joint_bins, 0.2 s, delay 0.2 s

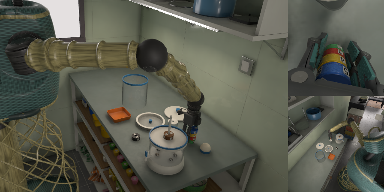R joints 104 36 37 82 -68 -49 -81, 830 -339 49, -1 0 -100, 92 40 -1, 45. Torso joints 779. Base. Camera 162 -1319 884, 32 82 -47, 94 -33 7

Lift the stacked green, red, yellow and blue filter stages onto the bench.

128 128 128 128 128 128 128 81 128 128 128 128
